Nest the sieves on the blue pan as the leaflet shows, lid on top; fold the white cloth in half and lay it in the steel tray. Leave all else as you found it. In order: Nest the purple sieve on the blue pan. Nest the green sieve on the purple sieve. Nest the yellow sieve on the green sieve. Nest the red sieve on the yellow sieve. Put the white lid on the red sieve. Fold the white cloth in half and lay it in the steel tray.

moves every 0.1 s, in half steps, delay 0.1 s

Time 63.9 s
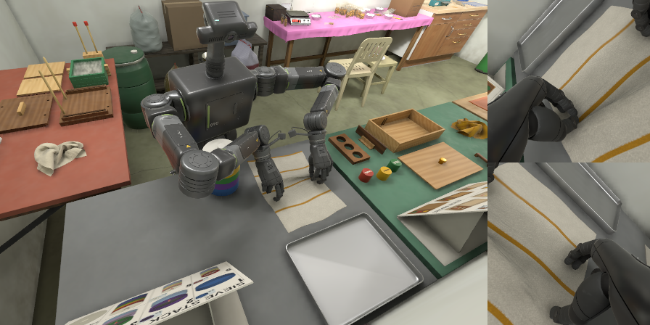C546 R536681388501600499551499414068t515504624i524587626m506587625r490541563l479540556e477616348 L581681407502600497473503596007t519455623i521442625m503423627r488448619l472442611e606620503

Rt501505500i497498499m498497500r500496500l501498501 Lm500510499
Rt503521501i498488500m497492501r499500506l501501505 Ll501502499
Rt502519502i500494502m497494503r499501507l501501506 Lt500499500l501502499
Rt502520502i502494502m498493502r500501507l501501506 Lm501511498l501502499
Rt503521500i501493501m499491501r500502507l500501506 Ll501502499
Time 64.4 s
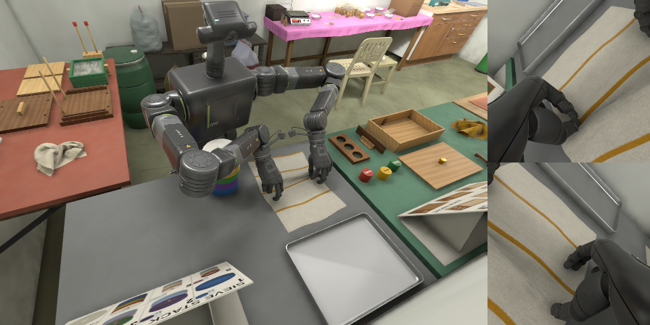C546 R536681389501600499551499414057t515510626i522580627m504586627r490540569l479539562e477616348 L580681408502600497473503596009t519459623i521447624m503423628r488449618l474445609e606620503

Rt503524499i500490500m499490500r500502507l500502506 Ll501501499
Rt504525498i499490499m499489499r500501506l500502506 Ll500501499
Rt504525497i499490498m500489499r500500505l500501505 L498508506m500510499l500501499
Rt504526496i499490498m500490499r500499504 Lm500510499
Ri499492499m501491499r500499504l500499503
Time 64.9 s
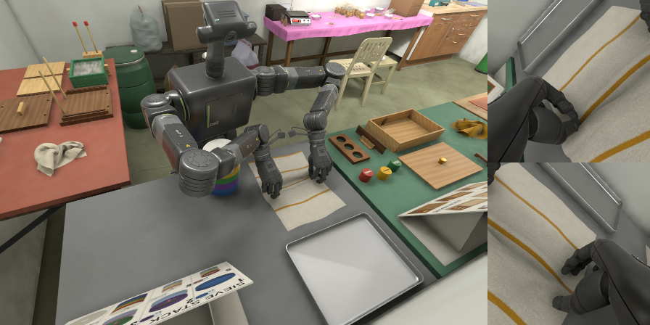C546 R535681390500600500552500414037t515519627i522566626m503575627r490541579l479541571e477615348 L581681408502600497472503596008t519459624i521447624m504425627r488449618l474447607e606620503

Ri499493499m501491499r500499504l501499503 Lm500510498
Ri499492499m501491499r500499504l501499503 Lm500510498
Ri499491498m500491499r500499504l501500503 Lm500510498
Ri500492498m500491498r500500504l500500503 Lm500510499
Rm500491498r500500504l500500503
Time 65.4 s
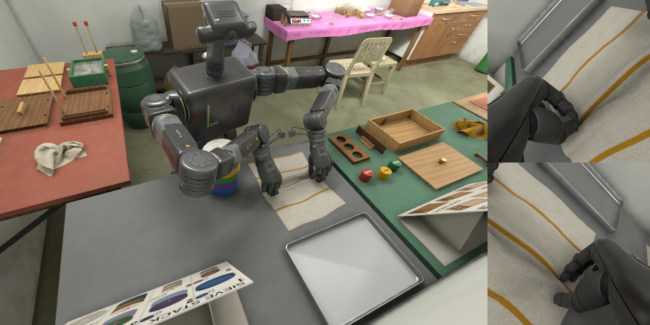C546 R535681390500600501552500414019t516523627i521553624m504561625r490539586l480540576e477616348 L580681408502600498472503596005t519459624i521447624m503430627r488449618l474448607e606620503

Rm501491497r500500504l500500503 Lm501510498
Rm501493498r500500504l500500503 Lm501510498
Rr500500504l500500503 Lm501510497
Rr500500504l500500503 Lm500510498
Rr500500504l500500503 Lm500510497
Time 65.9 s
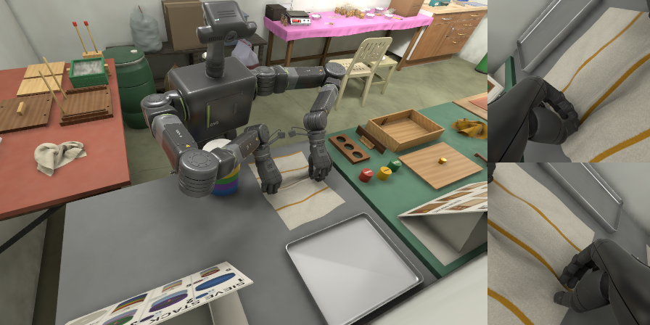C546 R535681390500600501551500414011t516524627i521549623m505550622r490539592l480540581e477616348 L581681408501600498472502596002t519459624i520447624m504437626r488449618l474448607e606620503

Rr500500504l500500503 Lm501509497
Rt503518497r500500504l500500503 Lm501509497
Rr500501504l500500503
Rr500501504l500500503
Rr500501504l500501503 Lm500502499
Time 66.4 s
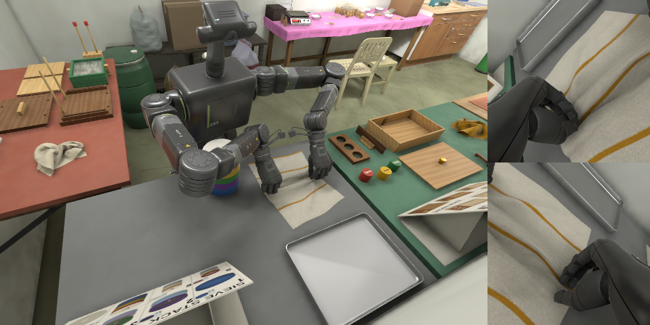C546 R535681390500600500551500414009t516525627i521549623m505550622r490540599l480540586e477616348 L581681408501600499472502596000t519458623i520447624m504449622r488449618l474448607e606620503

Rr500501504l500501503
Rr500501504l500501503
Ri500506502m499505503r499501504l500501503
Ri499506500m500507500r499501504l500501503
Ri499506501r499502504l500501503
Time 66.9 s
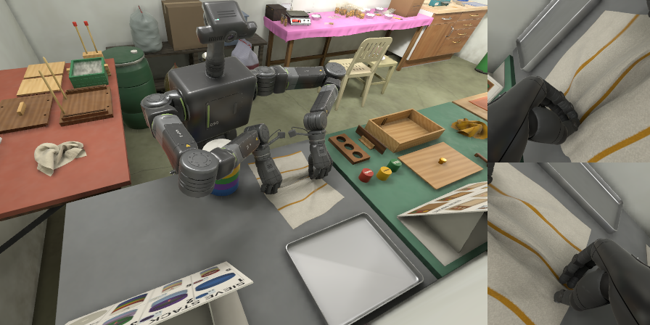C546 R535681390500600500551500414012t516525627i521552624m504553624r489542606l480541591e477616348 L580681408501600499472502596000t519458623i520447624m504450622r488449618l474448607e606620503

Ri499508501m500507500r499502504l500501503
Ri500510502m500509502r500502504l502502503
Ri500510502m500510503r500502503l504504503
Ri500510501m500510502r500502503l502503503
Ri500510501m500509501r500502503l502503503
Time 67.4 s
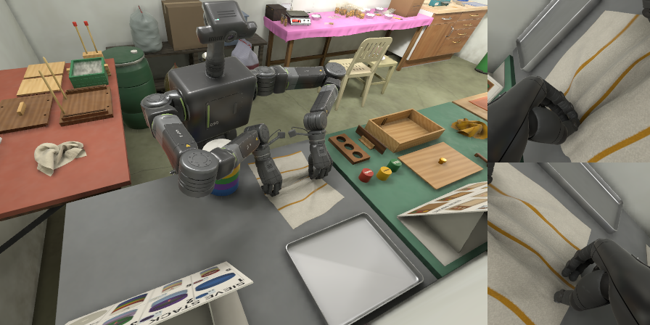C546 R535681390500600500551500414025t516525627i520565626m505566625r488545612l478543595e477616348 L580681408501600499472502596000t519458623i520447624m504450622r488449618l474448607e606620503

Ri500509501m500509501r500502503l501503503
Ri501510500m500509500r500502503l501502503
Ri501509500m500509500r500502503l500502503
Ri500509500m500509500r500502503l500502503
Ri500510499m500510500l499503503
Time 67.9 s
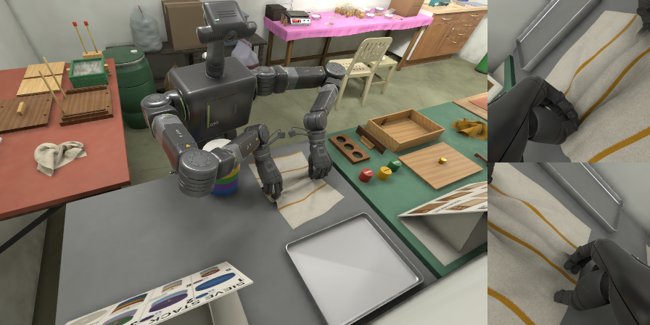C546 R535681390500600500551500414039t516525627i521580626m505580626r488549617l479546600e477616348 L580681408501600499472502596000t519458623i520447624m504450622r488449618l474448607e606620503

Ri500508499m499508500l499503503
R499508491t499497497i503490499m502490499r502487482l502490487 Lt496500501i501501501m500498504r500498503l498499502
R499502491t499486496i503493500m502492500r502486454l502487463 L498500499t496499501i501502501m500499504r500499503l498500502
R501494492t498478495i502500500m502500500r502492454l501493460 L498498499t496498501i500503501m500500503r500500502l499501501
R500484496t498477496i501508500m500508500 L497498501t497495500i500505499m500504500r500504501l500504500
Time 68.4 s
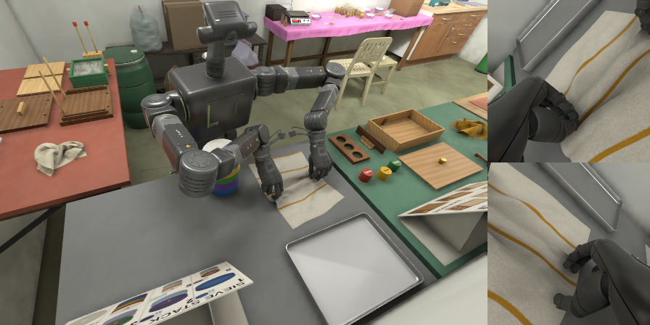C546 R536681389500600500551500414045t516518624i523579626m506579625r491535585l481535576e477616348 L581681408501600499472501596000t517459625i521447626m504449625r488448621l472447609e606620503

R497478501t499490500 L497494501i500506498m500504500r500504500
R497478501500500500500t500501502r500502497l499501497 L499488502t499492497m500502499r500504500
R497480501r499502497 L499480502t501483493i499511496m500503498
R497486501t501503501l500500499 L497474501t502474488i498516494m500505497
R497492501 L496472500t502474488i497517493m500506497
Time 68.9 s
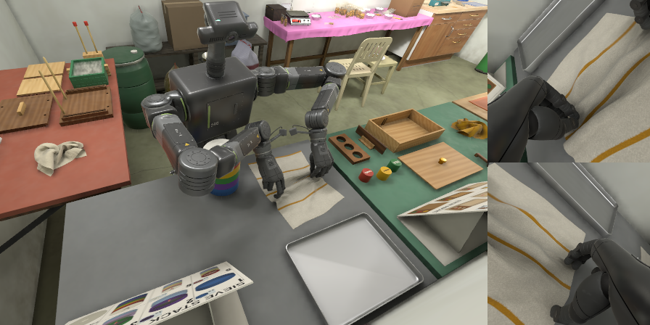C546 R536676388500600499551499414065t515506624i524587626m506587625r490540567l479539559e477613348 L581678408501600499472501596000t516456624i523448626m504452625r488453622l472451609e606620504

R497494501 L497474501t502475489
Re500492500 L498478499t500508503i495496501m500497501r500496500l500496500
L498488499t500508503
hold
Lt502502500i498503499m501500500
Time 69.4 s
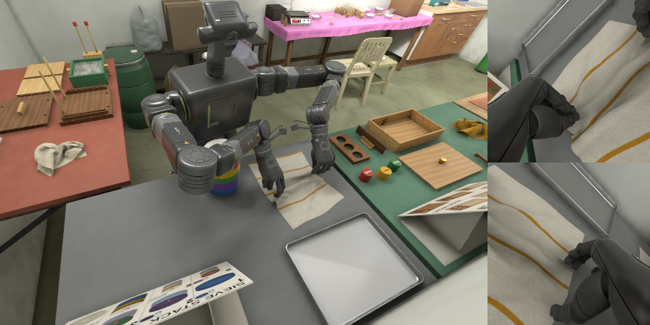C546 R536675388500600499551499414065t515507624i524587626m506587625r490540566l479539559e477612348 L581674408501600499472501596000t514450623i522449626m503451625r488450621l472447609e606618504

Lt501504500i500503499
Lt501507501i500501500m500499501
Lt500506501
R497500501 Lt500504500i501500500m499498501
Lt499505500
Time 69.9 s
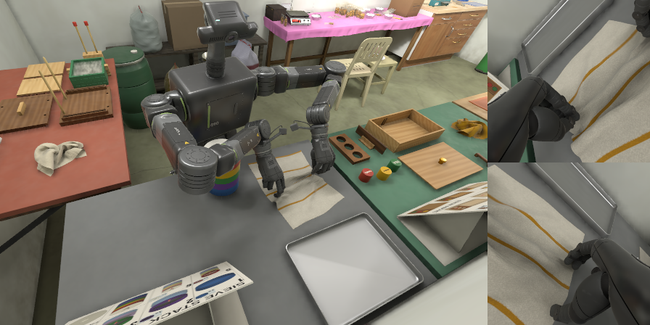C546 R536676388500600499551499414065t515507624i524587626m506587625r490540566l479539559e477612348 L581674408501600499472501596000t514451622i522449626m504451625r488449622l472447609e606618504

R496500498 Li501499500
Lt499503500m499497501
Lt499503500
Li501497501
Lt498504500i502495501m498497502
R502498494 L502498494500498500500t498507501i502493502m499494503r499497500l500498501
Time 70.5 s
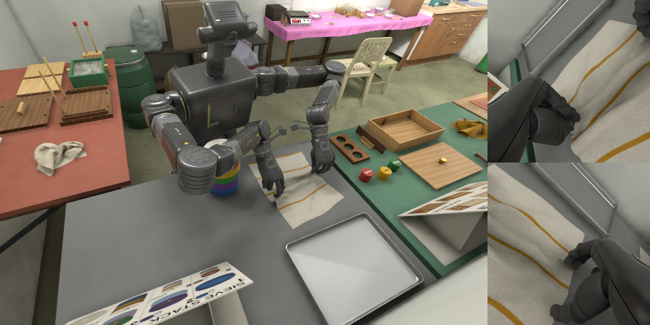C546 R536676388500600499551499414065t515507624i524587626m506587625r490540566l479539559e476612348 L581674408501600499472501596000t513453620i523451625m503452624r488449622l472447609e606618504

R508498486500498500500 L508498486t498516502i502486503m499487503r500494500l499491501
R520500467502496501500 L521498472502494501500t498524502i502478503m499483502r499484501l499487500e506490470
R530500450502494501500 L531498457504492502500t500520501i501481501m500486500r501489500l500489500
R539500434502494501500 L540500443504490502500t501511501i500487501m501489500r500492499l501493500
R544502427502494501500e479498489 L544504438504490502500i499496498m501494499r501496499l501493500
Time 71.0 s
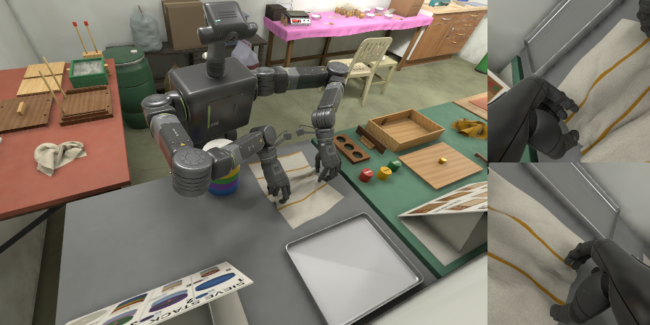C546 R541676381499600500554501416065t515507624i524587626m506587625r490540566l479539559e474612346 L586674402499600501468499595028t511476622i525433629m502434627r488436622l472434610e607617499

R542508433502494501500e487502494 L542512442504490502500t502500501i498497498m501497499r500495500
R536514446502494501500e494508498 L536520452502490501500i498499498
R525520463e497514497 L525526467500492500500t502499501i498499499
R512520477501498498500 L514528482501496498500t501499501m501501500
R505514489501498498500 L506518492501498498500i499501500
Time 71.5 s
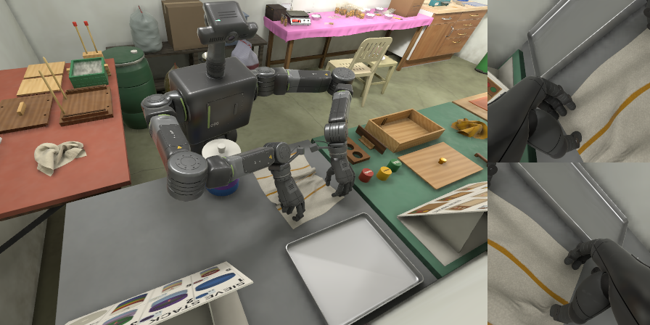C546 R550680367498600502557503418065t515507624i524587626m506587625r490540566l479539559e471613345 L595679389498600504460496592033t514477623i522429626m503430626r488431621l472428609e609617486

R500506496 L499508497
R498504499500500500500 L499506497t501499500i499500499m501500499
R499504497 L500506496i499500499
R499504491500502500500t500501500i499500500 L503504488500504500500
R499504482500504500500m501503501 L505502478500506500500
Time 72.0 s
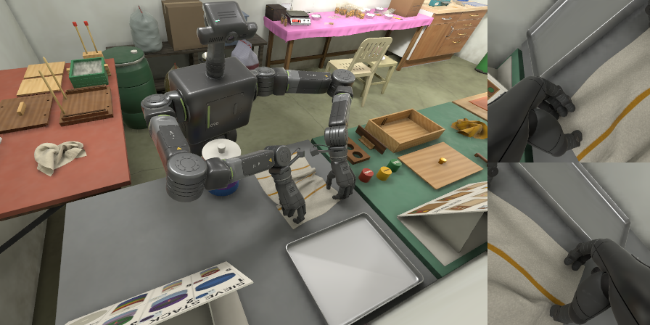C546 R551681365499600502558502418064t515506624i524586626m506585625r490540566l479539559e470615344 L596681388498600503460496592029t515476624i521433624m504432624r488431621l472428609e609618484

R499504476502506501500i499502500 L508502466500508500500i500496501m500498501
R500504470502508501500m501505501 L510500456502508501500i500495501
R499504467501508503500i500504500 L512500453502510501500i500494502m500497502
R500504465499508502500i500504499m500506501 L509502454500510500500i500493502e497494457
R499504471i500505499m499507501 L508502462501508498500i500493502m499496502
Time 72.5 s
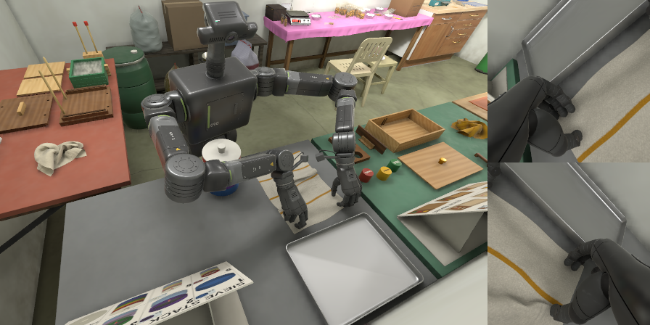C546 R552681359499600502554503416062t515507624i524585626m507584625r490540566l479539559e469616344 L599681379498600504467496594028t515476624i521434625m504433625r488431621l472428609e609619477

R499504478502506501500 L506502470501506498500i500492502
R498504484i500501500m499508501 L504502480500504500500i500491502m499495502
Ri500498501m499509501 L503502488i501491501
R496504494 Li501491501m500495501
Rm499510501 L499504497m500495501
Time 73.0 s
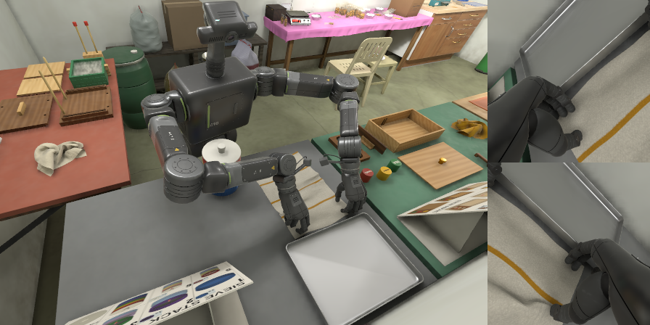C546 R552681356499600503552503414064t515507624i524588625m507584625r490540566l479539559e469616344 L600681373499600504471496596029t515476624i521432625m504432625r488431621l472428609e608618471

Rm499510501 Li501493501m500494501
Ri500499500
hold
Ri500499500
R495498496t500497500i500501500m499510500 L498498499t500505500i500487501m500490501r500495500l500495500
R494482498i500502500 L497480501t500510501i500480500m500483501r500489500l500490500
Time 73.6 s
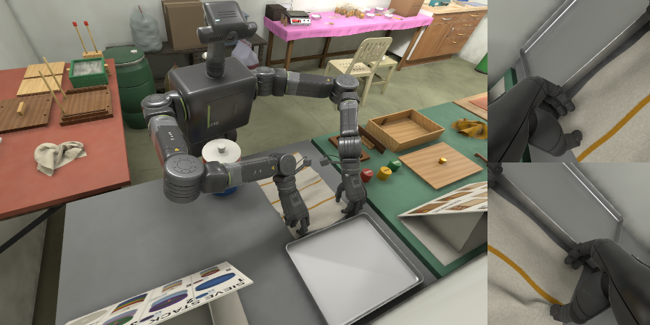C546 R552681356499600502552502414065t515507624i524587626m506588625r490540566l479539559e469616344 L600681373499600503471496595031t515476624i521431625m504430625r488431621l472428609e608618471

R494466504m500508500 L492464508t500515500i500474498m500477499r500487500l500485500
R488456523498498499500m501499500e499470502 L481456529498498499500t500515500i500483498r500486500l501487499
R479464545498496499500m501494500e499472502 L467464556498496499500i500497500m500495499r500489500
R471478562496494498500m501493500e503482503 L457478580496494498500i500505501m500502500
R468494569498492499500m500495500e507492505 L452492588496492498500m500504501l500499500
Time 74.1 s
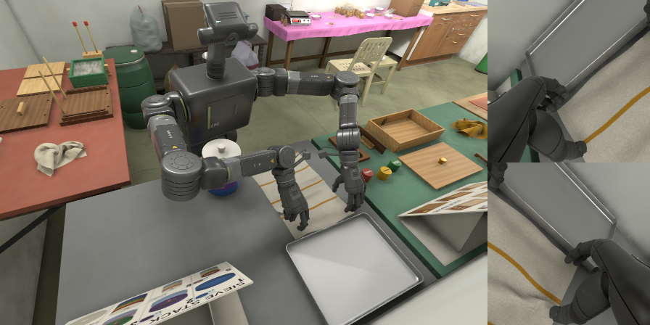C546 R550674359499600502552502415072t515504624i524589626m506594625r490540566l479539559e468611343 L597674378499600503469497595073t515493624i521405624m504407625r488413622l473411609e609615477

R468502571498492499500 L449500589496492498500
R470504565498494499500 L451504584498492499500l499499500
R475504554498494499500 L459504570498494499500l499499500
R482502538 L471502548500496500500
R490500519500498500500 L483500523
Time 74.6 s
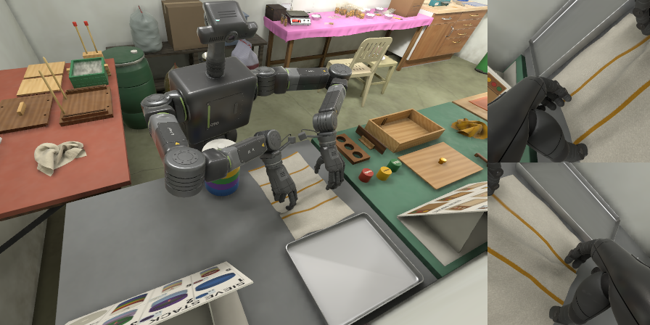C546 R543674376500600499558499418070t515504624i524589626m506590625r490540566l479539559e470610345 L586674399500600499463501593070t515495624i521410625m504411626r488410622l472409609e608617495

hold
hold
L498498499
hold
R497504501 L497504501
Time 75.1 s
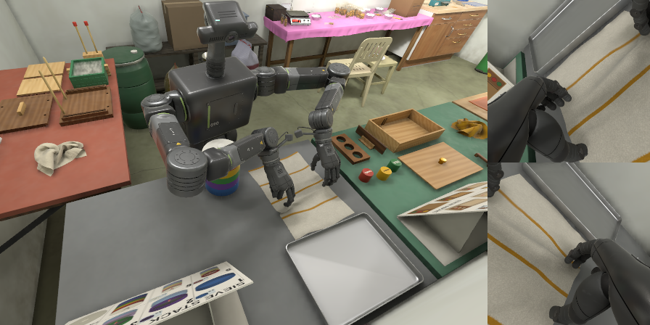C546 R542674378500600499558500419070t515504624i524589626m506590625r490540566l479539559e471610345 L584674402500600500462500593070t515495624i521410625m504411626r488410622l472409609e608617497

R497514501501498498500 L497514501
R497522501 L497522501499500497500
R497526501499498497500 L497526501
R498522499 L497524501
R497520501 L497520501500498500500
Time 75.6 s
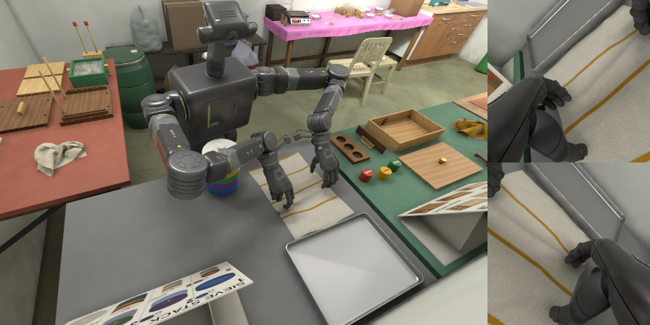C546 R542678378501600499559499419070t515504624i524589626m506590625r490540566l479539559e471613345 L584678402501600499462501593070t515495624i521410625m504411626r488410622l472409609e608619497

R498512499 L498512499
R497508501e504498502 L498506499
hold
L499504502
Lt501500500
